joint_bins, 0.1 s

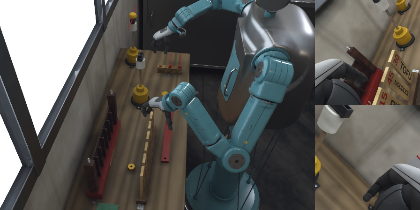R joints 49 67 -59 126 39 -69 59, 440 -285 206, 1 -1 -100, 100 2 0, 23, tips 15 20 125, 15 71 125, 6 43 75. L joints 15 27 -1 130 45 -99 -7, 398 230 228, 0 0 -100, -82 57 0, 96, tips 15 12 123, 21 -106 124, 4 -106 125. Torso joints 416. Base. Camera 349 1058 1065, 5 -74 -68, -99 -10 4

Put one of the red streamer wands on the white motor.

115 140 126 125 120 146 132 36 129 138 126 129 119 126 128 128 126 128 128 128 128 128 128 128 255 128 128 128 128 128 128 128 128 128 128 128 128 128
